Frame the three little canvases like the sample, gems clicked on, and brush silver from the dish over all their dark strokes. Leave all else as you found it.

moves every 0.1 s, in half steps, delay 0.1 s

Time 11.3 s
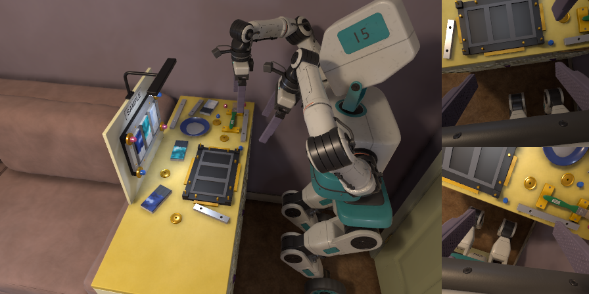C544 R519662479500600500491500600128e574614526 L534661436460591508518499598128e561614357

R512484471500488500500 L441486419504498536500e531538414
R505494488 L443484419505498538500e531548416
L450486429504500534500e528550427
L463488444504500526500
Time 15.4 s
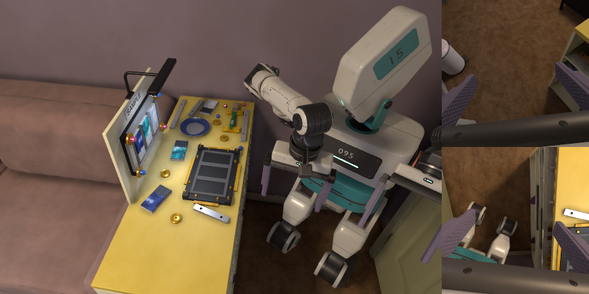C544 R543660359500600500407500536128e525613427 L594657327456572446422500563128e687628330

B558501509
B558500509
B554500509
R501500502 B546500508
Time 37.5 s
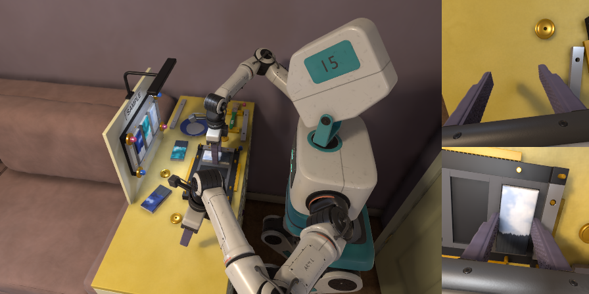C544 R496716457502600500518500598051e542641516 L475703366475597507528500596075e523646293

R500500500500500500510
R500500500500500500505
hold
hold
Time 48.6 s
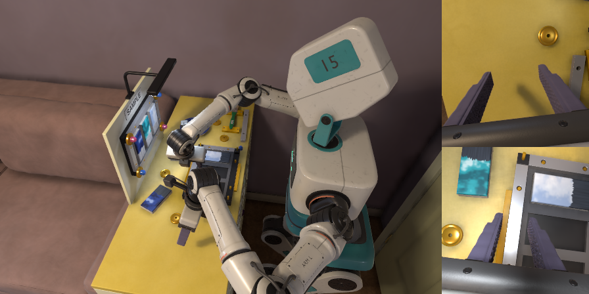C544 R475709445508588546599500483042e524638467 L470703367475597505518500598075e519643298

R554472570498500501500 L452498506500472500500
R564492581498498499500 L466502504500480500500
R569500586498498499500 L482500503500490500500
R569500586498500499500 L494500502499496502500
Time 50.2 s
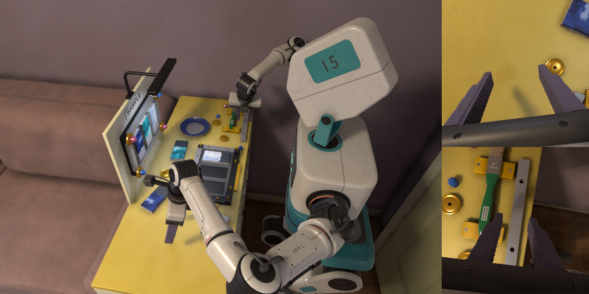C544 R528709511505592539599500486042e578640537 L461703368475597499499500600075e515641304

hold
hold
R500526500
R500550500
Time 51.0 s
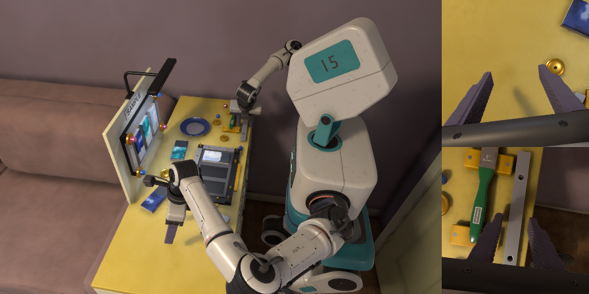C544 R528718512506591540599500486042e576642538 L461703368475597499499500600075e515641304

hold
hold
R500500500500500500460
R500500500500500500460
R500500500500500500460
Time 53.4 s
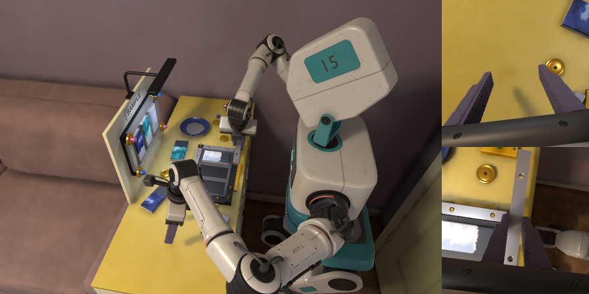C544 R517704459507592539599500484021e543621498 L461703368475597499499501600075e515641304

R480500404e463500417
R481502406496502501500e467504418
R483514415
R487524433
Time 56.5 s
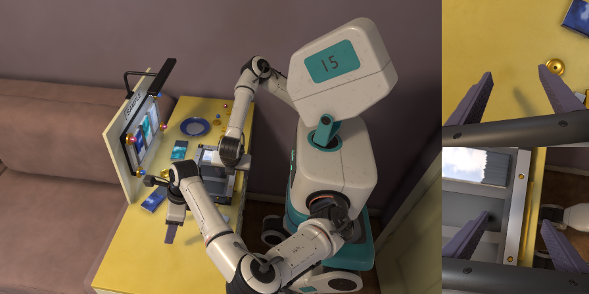C544 R511715434507591540598500483087e530627473 L461703368475597499499500600075e515641304

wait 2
R500480500
R497462503
R478456517496500501500
R455460532494498502500
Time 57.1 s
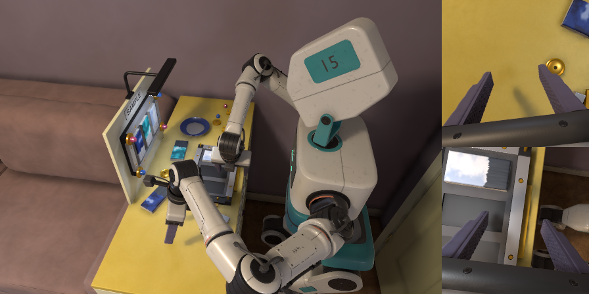C544 R510708436506592539598501483087e532625476 L461703368475597499499500600075e515641304

R434474545494498500500e504502536
R424492552492498500500e498512536
R420502555492496502500
R420502555492496502500
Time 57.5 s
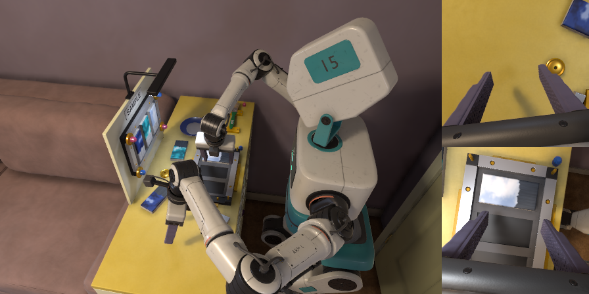C544 R494705447505594533599500485087e532627485 L461703368475597499499500600075e515641304

R420500555492498502500
R420502555492498502500
R420502555492496502500
R420500553492496502500
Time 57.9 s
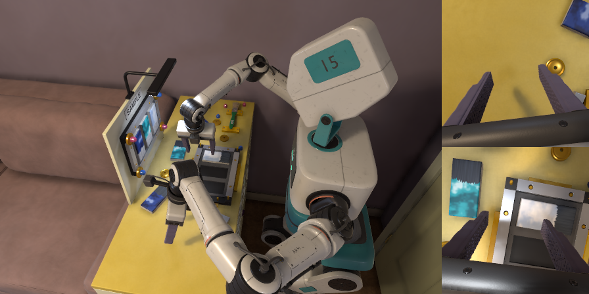C544 R478705458504596528599500486087e531632489 L461703368475597499499500600075e515641304

R420502553492496502500
R424508552492498502500
R441520540494498502500
R463528523497498503500
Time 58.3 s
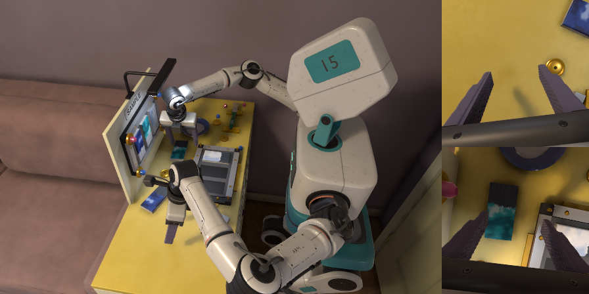C544 R460708470504598521599499489087e526641489 L460703368475597499499500600075e515641304

R482520509
hold
hold
R499500498
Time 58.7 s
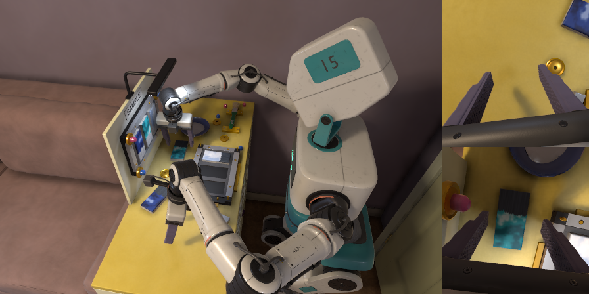C544 R458710472502598521599500489087e525643489 L461703368475597499499500600075e515641304

R499504498
R499526496
R499548496e496514501
R499544498
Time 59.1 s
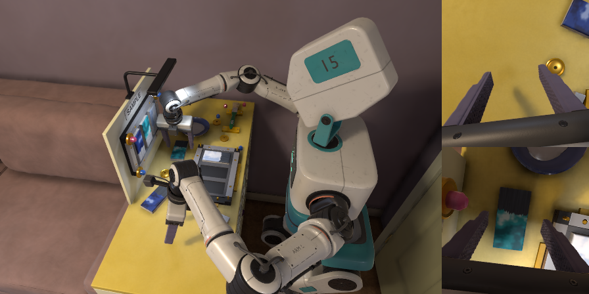C544 R458716471502598521599500489087e524645489 L461703368475597499499500600075e515641304

R501524498
R499510498
R500504500
hold
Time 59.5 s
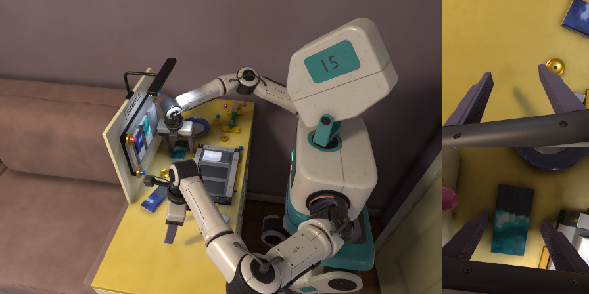C544 R458719471502598521599500489087e524646489 L461703368475597499499500600075e515641304

hold
R500500500500500500465
hold
hold
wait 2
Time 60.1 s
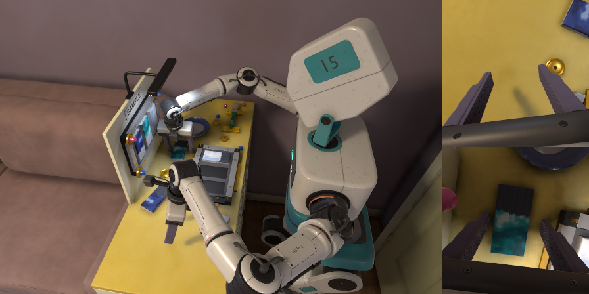C544 R458719471502598521599500489061e524646489 L461703368475597499499500600075e515641304

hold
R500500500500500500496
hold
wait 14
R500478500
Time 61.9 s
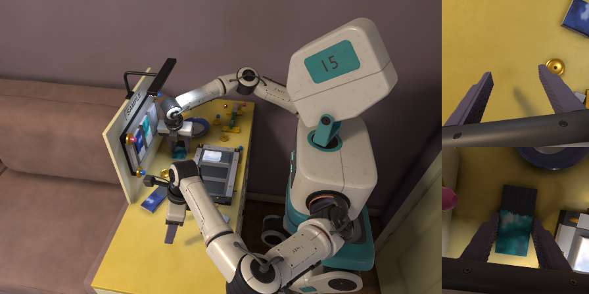C544 R458719471502598521599500489052e524646489 L461703368475597499499500600075e515641304

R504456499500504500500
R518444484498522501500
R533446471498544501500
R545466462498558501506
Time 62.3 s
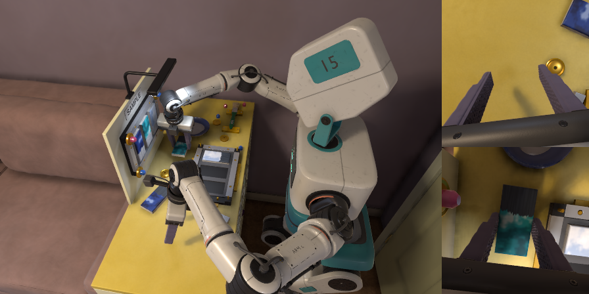C544 R462708468505598519596501472053e526641488 L461703368475597499499500600075e515641304

R550488458498564501500
R550498458498566499500
R550500456498568499500e509482502
R550500456498568501500
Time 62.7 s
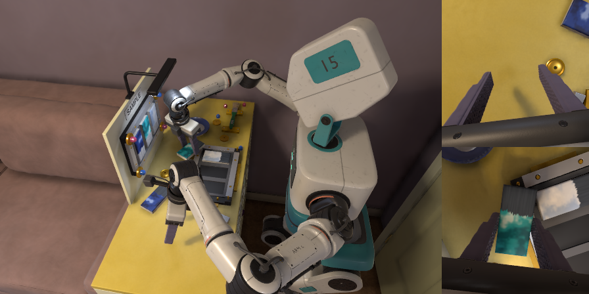C544 R473707458513598514570500429052e528637488 L460703368475597499499500600075e515641304

R550500456499568502500
R550500456498568501500
R549500454498568501500
R549504454500568500500
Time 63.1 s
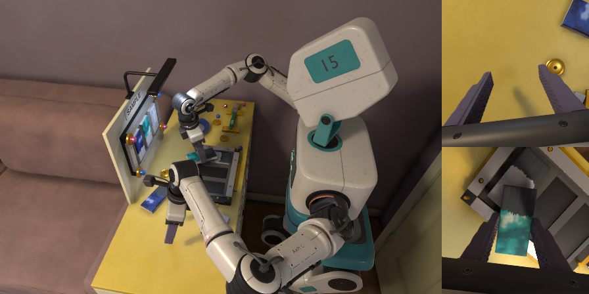C544 R484707448517598505525500403052e531632491 L461703368475597499499500600075e515641304

R546510457500566500500e518474505
R535524465500552500500
R526534476500536500500
R513526488498520501500
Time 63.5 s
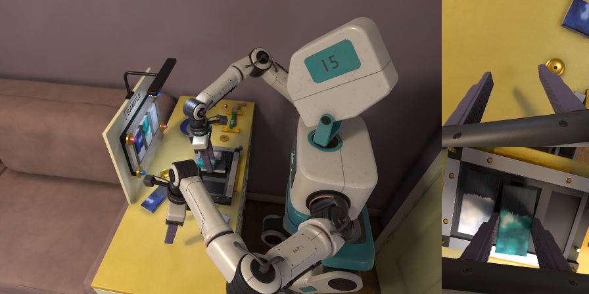C544 R492712440517599499485501401052e533629492 L461703368475597499499500600075e515641304

hold
R500500500
hold
R500502500
R500508500
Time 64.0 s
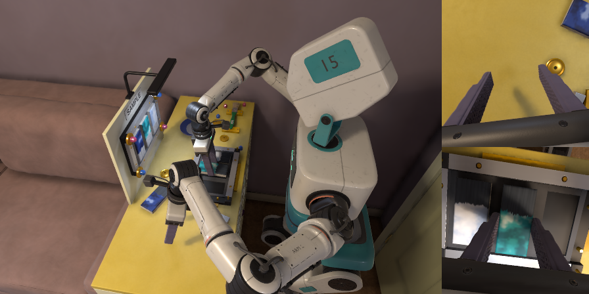C544 R493713439517599497483500402052e534629492 L461703368475597499499500600075e515641304

R499512498
R502510499
R502506499
R500504500499500496500
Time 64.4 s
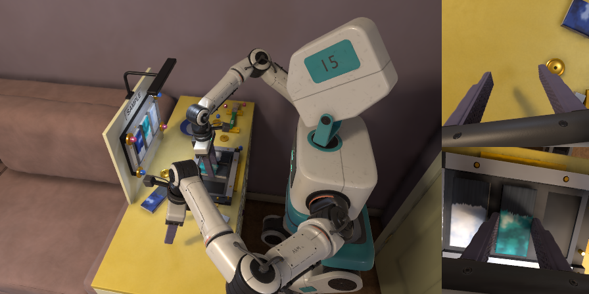C544 R493715439517599497483500402052e533630492 L461703368475597499499500600075e515641304

R500506500500500492500
hold
hold
hold
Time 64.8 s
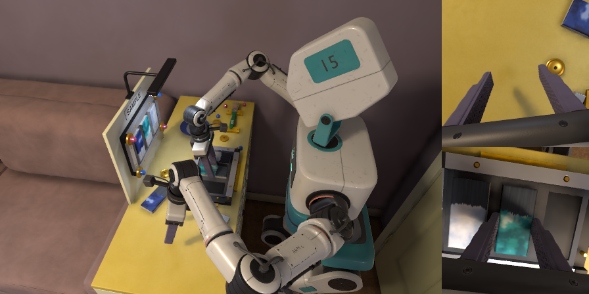C544 R493716439520598497483500402052e532631492 L461703368475597499499500600075e515641304

R500500500500500500513
hold
hold
hold
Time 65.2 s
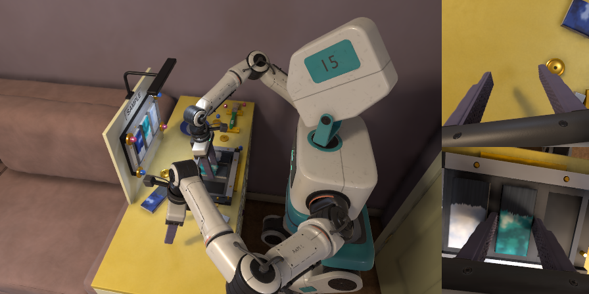C544 R493716439520598497483500402065e532631492 L461703368475597499499500600075e515641304

hold
hold
R500490500
R500470500
R500468500
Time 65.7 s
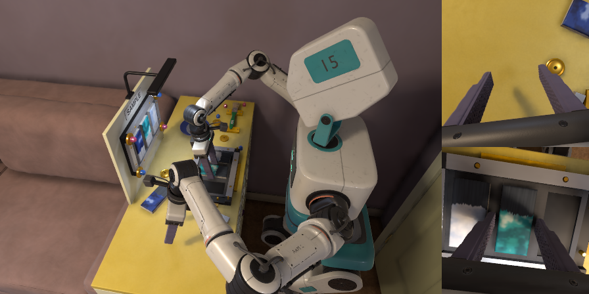C544 R493713439520598497483500402065e532630492 L461703368475597499499500600075e515641304

R500484500
hold
hold
hold
R504484522501494502488 L525502514500488500500
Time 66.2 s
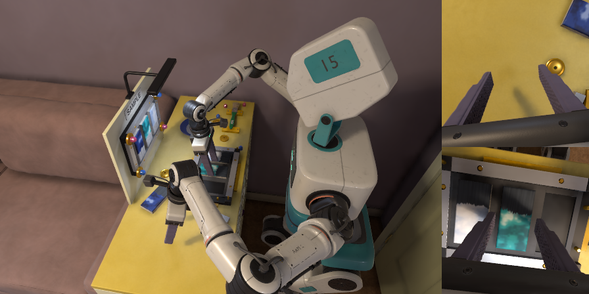C544 R493711439520598497483500402065e533630492 L461703368475597499499500600075e515641304

R507470546501488504500 L552502528502476499500
R515476571500480508500 L567502549500462500500
R518490589501474510500 L565504564499450498500e477460563
R519498599499472511500 L538506580499444498500e466458591
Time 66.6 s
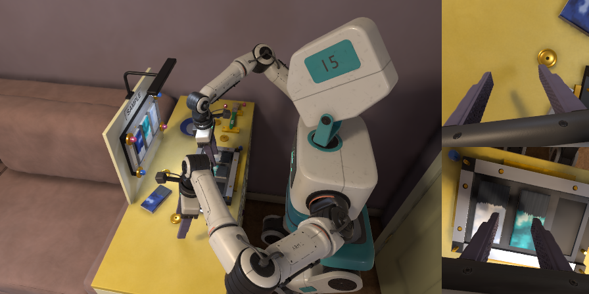C544 R495706451516599499494500400053e541627503 L472704376475597494476500597075e512635312

R521500598499472511500 L505506588500442500500e460468612
R520502596501472510500 L472508588502446499500e461484616
R518502597501472510500 L447508580502452499500
R518502597498474509500e568522568 L430504573502458499500
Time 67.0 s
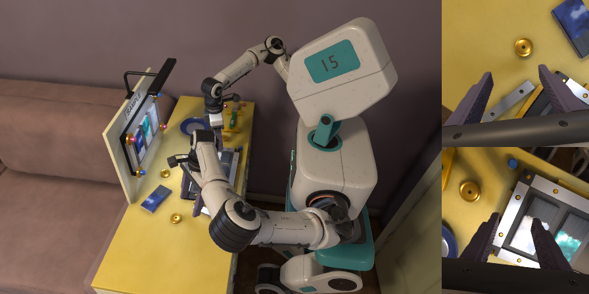C544 R500706473507600501516500401053e555630521 L471705395481597484439501579075e504631337

R518508591498474509500e568526561 L421504565502466501500
R515520566498480507500e549528546 L417508558502470501500
R510530541499488502500 L417512552501474502500
R504524520 L431520541501480502500
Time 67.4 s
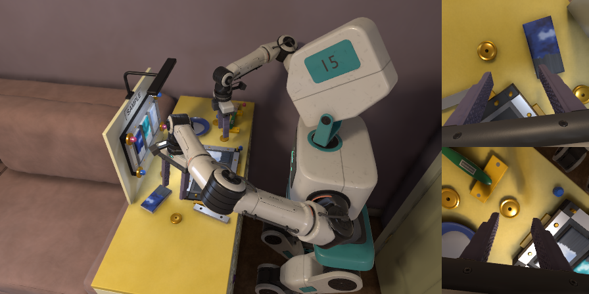C544 R504709489500600500532500405053e566634530 L457706408486597481421501562075e501636355

L448524528501486502500
L468516512
R500498500501500502500
hold
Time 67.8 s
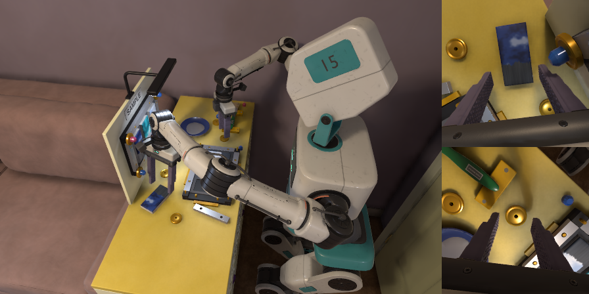C544 R504712491500600500534500406053e567636532 L446710415488597479415501552075e500644370

L498498499501500502500
L498502499
L497524497
L498546494
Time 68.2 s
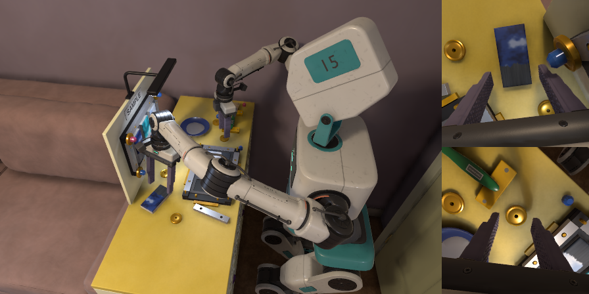C544 R504712491500600500534500406053e567636532 L445711415487597479415500552075e499645369

L499544496
L500528500
L501512502
L500504500
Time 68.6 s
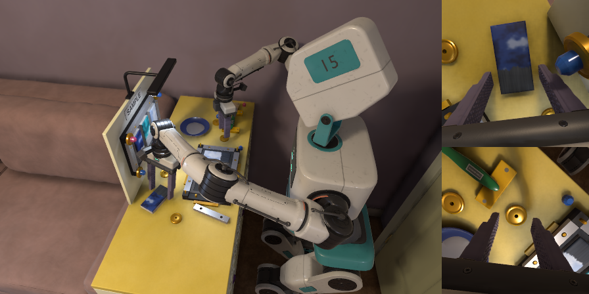C544 R504712491500600500534500406053e567636532 L445719415487597479415500552075e498648369

hold
hold
L500500500500500500476
hold
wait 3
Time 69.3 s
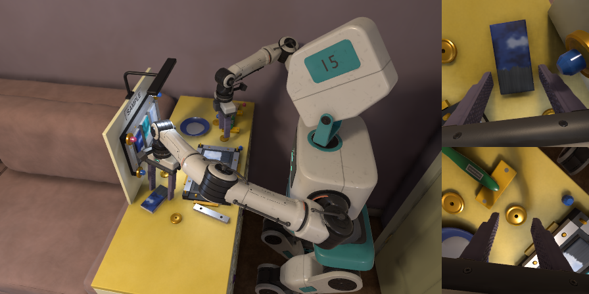C544 R504712491500600500534500406053e567636532 L445719415487597479415500552058e498648368

hold
hold
hold
L500500500500500500497
hold
hold
hold
hold
hold
hold
hold
L500500500500500500497
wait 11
L500478500
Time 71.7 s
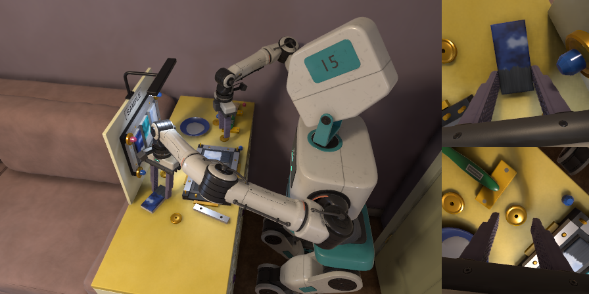C544 R504712491500600500534500406053e567636532 L445719415487597479415500552052e498648368

L504456501500502500500
L521438502500516500500
L543436504500530500500
L568456505502546499500
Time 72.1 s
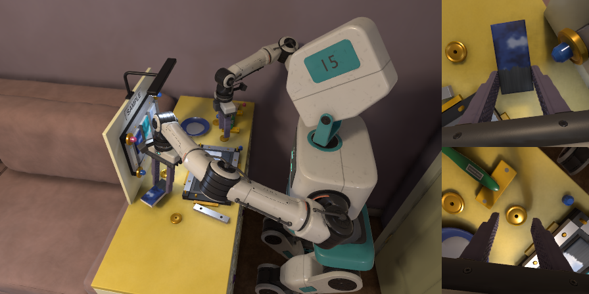C544 R504712491500600500534500406053e567636532 L450707415485597481422500562052e500640364

L586480510501558498500
L595494510501562496500e512468442
L597500511501564496500e512476449
L597500511501564496500e510484455
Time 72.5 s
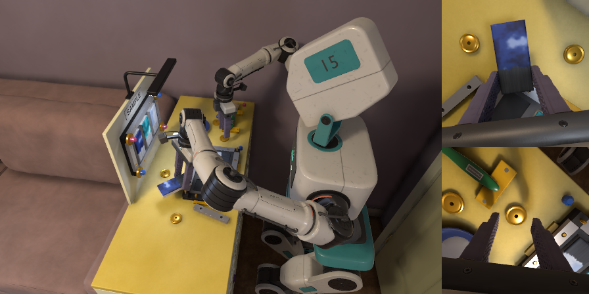C544 R504712491500600500534500406053e567637532 L470705417479597491459500591052e502632350

L597502511501564496500
L597510511501564496500
L591518511501560496500
L567534507499542496500
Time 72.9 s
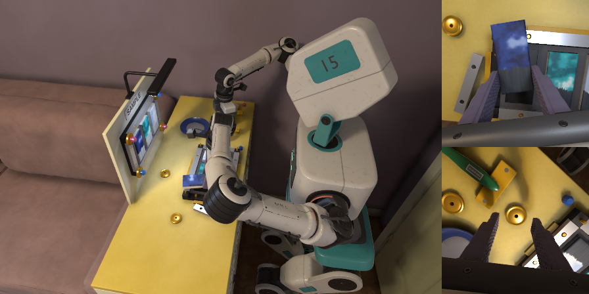C544 R504712491500600500534500406053e567637532 L491706419479598502506500600052e503632343

L539544505499524496500
L516530504499512496500
L504510501
hold
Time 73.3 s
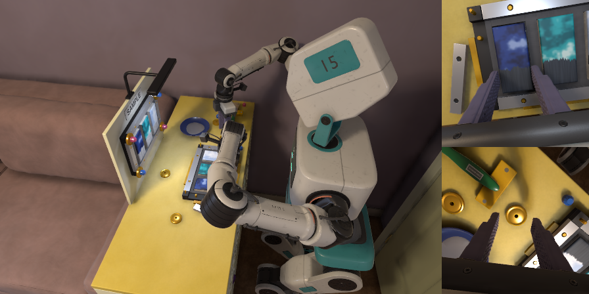C544 R504712491500600500534500406053e567637532 L496712419481598503518500598052e502634343

hold
L497502503499500498500
L495504504499500496500
L497508503499500496500
L500508500
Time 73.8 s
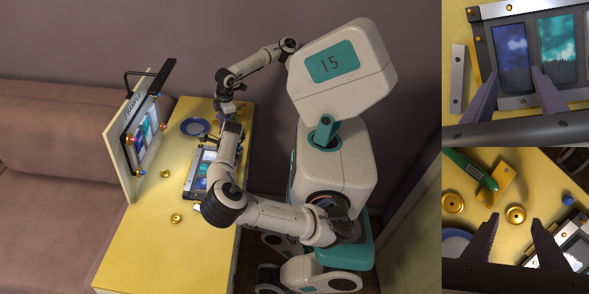C544 R504712491500600500534500406053e567637532 L496713420482598503518500598052e501635344

L498508501
L496510501501500502500
L500514500501500504500
L502516499502500508500
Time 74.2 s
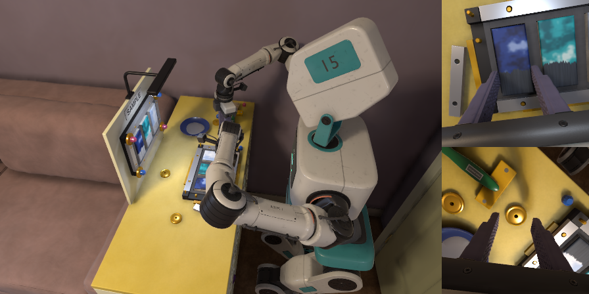C544 R504712491500600500534500406053e567637532 L495714420482598503518500598052e501635344

L502518499e503494503
Le501498504
L502516499499500498506
hold
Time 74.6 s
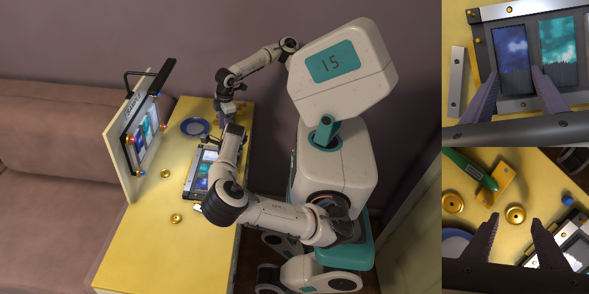C544 R504712491500600500534500406053e567637532 L495714420478598504518500598053e502634344

hold
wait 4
L502494499
L500482500
L496484499499500498500
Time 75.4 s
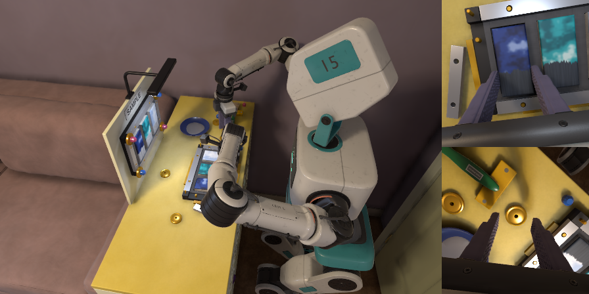C544 R504712491500600500534500406053e567637532 L496713420479598504518500598052e502634344

L494496500
L494502500499500498500
hold
hold
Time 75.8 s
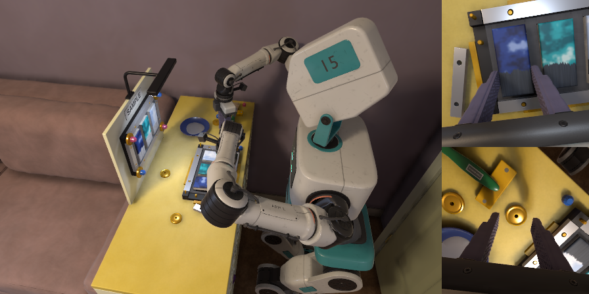C544 R504712491500600500534500406053e567637532 L494712420480598504518500598052e502634343

hold
L502508499501500502500
L502514499
L498512501
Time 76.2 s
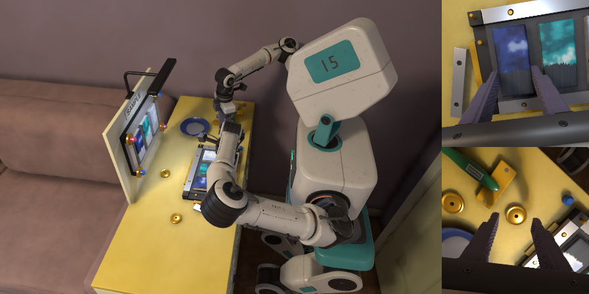C544 R504712491500600500534500406053e567637532 L495714420480598504518500598052e501635344

L496506501501500502500
L498506501502500506500
L500508500502500508500
L502506499
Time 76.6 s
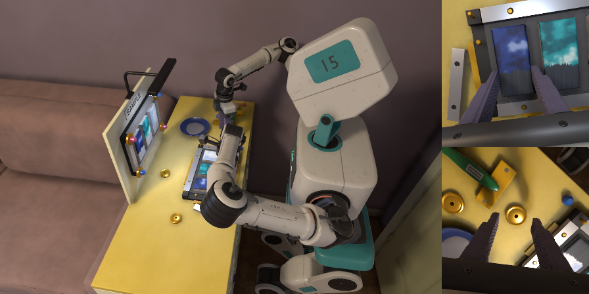C544 R504712491500600500534500406053e567637532 L494715420476597505518500598052e501634344

hold
hold
L502502499500500500513
hold
